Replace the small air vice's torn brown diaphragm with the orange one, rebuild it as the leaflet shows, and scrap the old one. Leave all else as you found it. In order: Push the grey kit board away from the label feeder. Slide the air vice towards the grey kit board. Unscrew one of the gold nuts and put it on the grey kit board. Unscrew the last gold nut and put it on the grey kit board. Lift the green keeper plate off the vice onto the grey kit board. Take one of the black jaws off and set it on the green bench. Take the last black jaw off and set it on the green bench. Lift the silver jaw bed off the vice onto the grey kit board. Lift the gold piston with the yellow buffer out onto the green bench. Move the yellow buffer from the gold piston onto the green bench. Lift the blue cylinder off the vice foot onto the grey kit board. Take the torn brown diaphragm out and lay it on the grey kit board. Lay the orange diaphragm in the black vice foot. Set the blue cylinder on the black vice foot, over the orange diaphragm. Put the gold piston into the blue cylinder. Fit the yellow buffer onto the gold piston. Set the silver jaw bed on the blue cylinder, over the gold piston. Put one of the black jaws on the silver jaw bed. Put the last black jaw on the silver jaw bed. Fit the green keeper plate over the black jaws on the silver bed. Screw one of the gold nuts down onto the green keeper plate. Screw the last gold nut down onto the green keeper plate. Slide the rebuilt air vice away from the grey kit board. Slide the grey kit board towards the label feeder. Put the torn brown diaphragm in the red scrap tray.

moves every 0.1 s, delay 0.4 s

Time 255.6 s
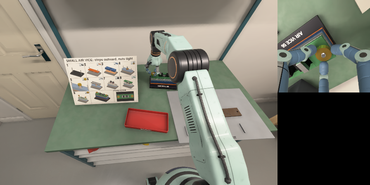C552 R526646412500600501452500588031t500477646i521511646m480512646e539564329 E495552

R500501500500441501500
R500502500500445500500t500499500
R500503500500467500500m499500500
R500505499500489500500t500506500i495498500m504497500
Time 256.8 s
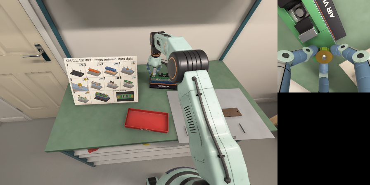C552 R526648412500600500411500455026t500479647i519511647m482510648e539565329 E495552

R500500500500525500500
R500500500500524499500
R500499500500525499500
R500499500500525500500
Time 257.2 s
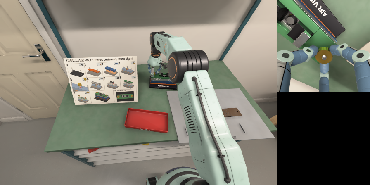C552 R526648412500600500401500484024t500481646i518509647m484510647e539565329 E495552

R500500500500525500500i485495493m511490493
R500500500500525500500t500512495i483494492m512489492
R500499500500525500500t500513494i480493490m514488491
R500499500500525500500t500515493i479493489m515486490
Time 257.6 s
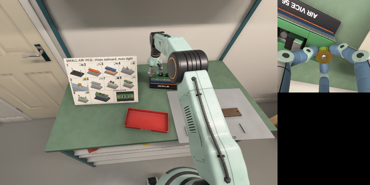C552 R526648412500600500403500522024t500480646i518509646m484510646e539565329 E495552

R499499500500525500500
R499499500500525499500i478494489
R499499500500525499500
R499499500501525500500
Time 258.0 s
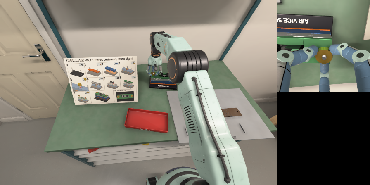C552 R526648412500600500418500557024t500480646i519508646m484511646e539565329 E495552

R500499500501525500500i478495489m514484490
R499499500500526500500
R499499500500526500500i476498489m512481490
R500499500500526500500
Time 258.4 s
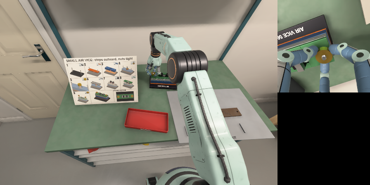C552 R526648412500600500445501583024t500480646i519508646m485512646e539566329 E495552

R501499500500526500500i478503491m512477489
R501499501500524500500t501515493i477505491m511475489
R501499501500515500500
hold
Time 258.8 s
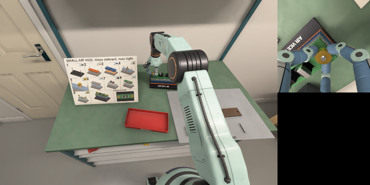C552 R526648412500600500480500598023t500480646i518504645m485515646e539565329 E495552

hold
Rt501512495i485495493m513489492
Rt500504498i494499498m504495498
R500500500t500499500i501500500m499501500
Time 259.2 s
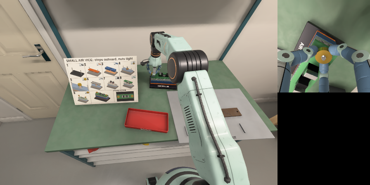C552 R526648412500600500507500600024t500480646i517508646m483510646e539565329 E495552

Rt500497500i502502500m497501500
Rt500496500i503503500m495502500
Rt500494500i505505500m493502500
Ri504504500m495502500
Rt500498500i502503500m498501500
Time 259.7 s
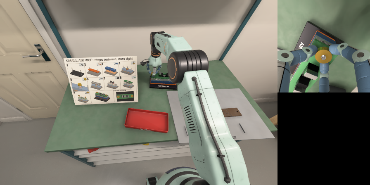C552 R526648412500600500507500600027t500478647i520508646m482511647e539565329 E495552

R500498500
R500491500
R501482500
R507474497500497500500
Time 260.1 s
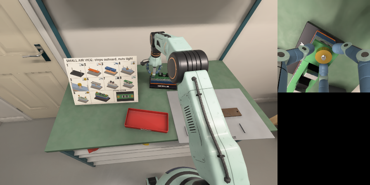C552 R526648412500600500507500600039t500472647i524513646m476513647e539565329 E495552

R514470493500493500500
R524477489500488500500
R533489485500485500500
R537497483500483500500
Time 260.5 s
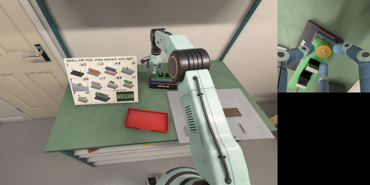C552 R526643412500600500507500600039t500472647i524514646m476514647e539564328 E495552

R537501483500482500500
R536505484499482500500
R536507484499483500500
R537509483500483500500
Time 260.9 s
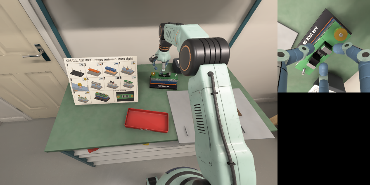C552 R538635406500600500487500599039t500472647i524514646m476514647e545552323 E495552

R537509483500482500500
R536511483500482500500
R536512483500483500500
R536512483500483499500
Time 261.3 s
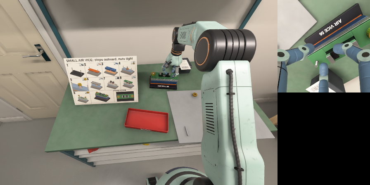C552 R554637399500600500461500592039t500472647i524514646m476514647e552544319 E495552

R537513484500482499500
R536514484499482500500
R536514483499483500500
R536514483500483500500
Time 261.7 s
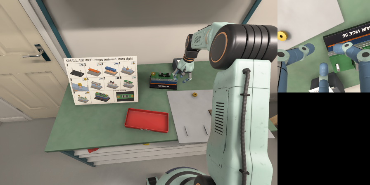C552 R571643392499600500438499578039t500472647i524514646m476514647e560540316 E495552

R534514485500484500500
R526512488500487500500
R517508492500491499500
R509504496
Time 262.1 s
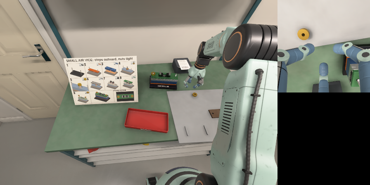C552 R587649384500600500419500559039t500472647i524514646m476514647e568540314 E495552

R503501499500499500500
hold
hold
R499505500
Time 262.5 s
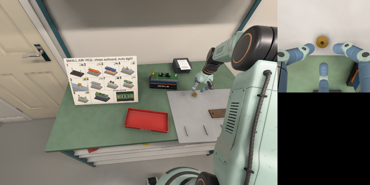C552 R597653380500600500410500544039t500472647i524514646m476514647e574541313 E495552

R500510500
R500517500
R501521500
R500523500
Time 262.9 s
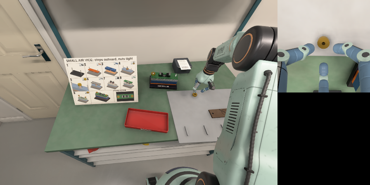C552 R597653380500600500410500544039t500472647i524514646m476514647e574541313 E495552

R500521500t500506500i496498500m504498500
R500513500
Rt500506500i496498500m504498500
Rt500506500i496498500m504497500
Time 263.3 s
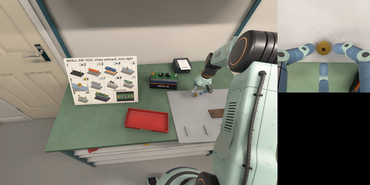C552 R597661380500600500410500544039t500472647i524514646m476514647e575544315 E495552

Rt500501499i496498500m504497500
R500501500i496498500m502499500
Rt500505498i497498498m504498498
Rt500509497i493496496m508496496
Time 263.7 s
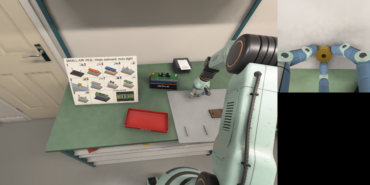C552 R597666380500600500410500544029t500479647i520512646m480512647e576548318 E495552

Rt500511496i490494494m511494494
R500499500
R500497500m510493495
R499489501500499500500i490494496
R497477502500496500500
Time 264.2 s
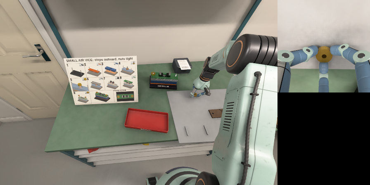C552 R597666380500600500410500544025t500481646i518511646m482511647e576548318 E495552

R492466507500488500500
R484460515500476500500
R476463523500463500500
R470471528500454500500
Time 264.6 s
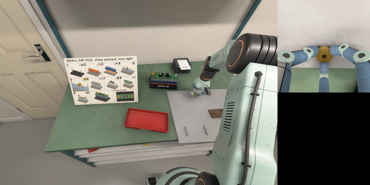C552 R597664380500600500410500543024t500481646i518511646m482511646e575546317 E495552

R467479531500449500500
R466485532501447500500
R466490531501447501500
R467494530500448501500
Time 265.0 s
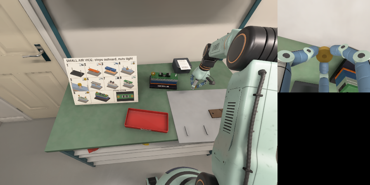C552 R591648386500600500400500509024t500481646i518511646m482511646e570541315 E495552

R472497527500455500500
R479499520501466500500
R487500512501480500500
R495500505501492500500
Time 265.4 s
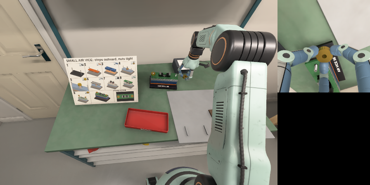C552 R576641400500600501424501435024t500481646i518511646m482511646e563546320 E495552

hold
hold
hold
R500503500501500499500
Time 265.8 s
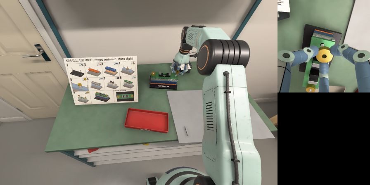C552 R566640409501600501468501405024t500481646i518511646m482511646e559554325 E495552

R500507500501500498500
R499508500
R499508501
Rt500509497i489494495m509492495
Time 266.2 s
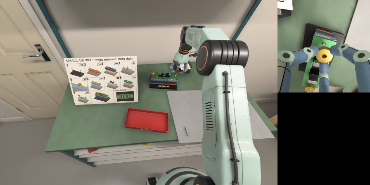C552 R566640409500600502469502405024t500481646i518511646m482511646e559554325 E495552

R500501500
hold
hold
R500505500499500501500
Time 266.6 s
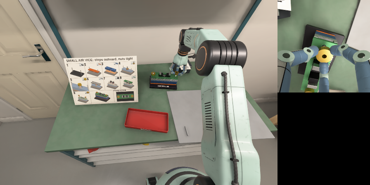C552 R566643409502600502469503405024t500481646i518511646m482511646e558555325 E495552

R500510500498504502500
R500508500498525502500
R500503500499547501500
R500501500500556500500
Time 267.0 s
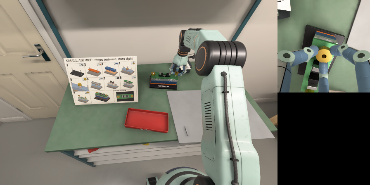C552 R566644409502600502469503405024t500481647i518511646m482510646e558555325 E495552

R499501500500558499500
R499501500500559499500
R499501500500560500500
R499501500500560500500
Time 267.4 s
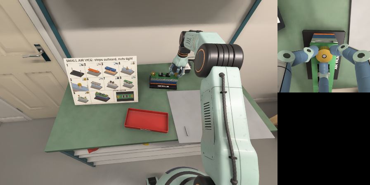C552 R566646409500600500437500423024t500481647i518510646m482510646e559558327 E495552

R499501500500559500500
R499501500500559500500
R499501500500559500500
R499501501500559500500
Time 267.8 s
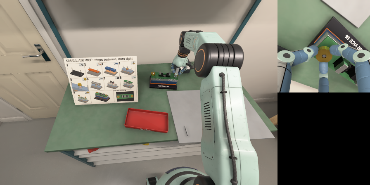C552 R566646409500600500400500501024t500481647i518510646m482510646e559558327 E495552

R499500501500559500500
R500501501500558499500
R500501501500558499500
R500500501500559500500
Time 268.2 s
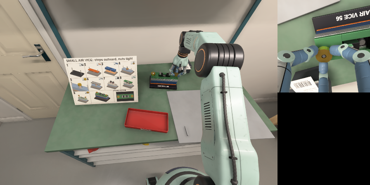C552 R566646409500600500438500579024t500481647i518510646m482510646e559558327 E495552

R500501501500559500500
R500501501500559499500
R500501500500559499500
R500501500501559499500
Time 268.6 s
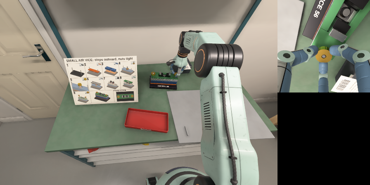C552 R566646409501600500523500597024t500480647i518510646m482510646e559558327 E495552

R500501500501559499500
R500500500500559499500
R500501500500559500500
R500501500500558499500
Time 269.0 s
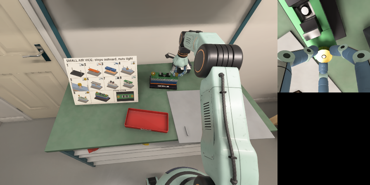C552 R566646409500600500590500543024t500481647i518510646m482510646e559558327 E495552

R500500500500559499500
R500501500500558499500
R500501500500554500500t500507497i492496497m507495497
R500501500500533500500t500502499i497499499m502498499
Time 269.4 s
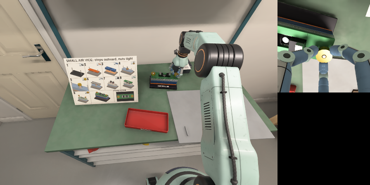C552 R566646409500600500590500456024t500481647i518510646m482510646e559558326 E495552

R500501500499507500500t500499500i501500500m499500500
R500500500499477500500t500497500i503502500m497501500
R500499500500454500500t500496500i503502500m496502500
R500498500500444501500
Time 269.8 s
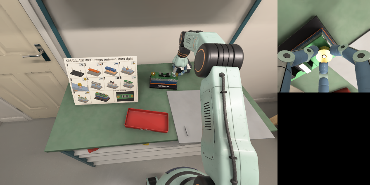C552 R566646409500600500524500403024t500481647i518510646m482510646e559558327 E495552

R500498500500441501500t500497500i501500500m499501500
R500498500500442501500
R500498500500441500500
R500499500500441500500
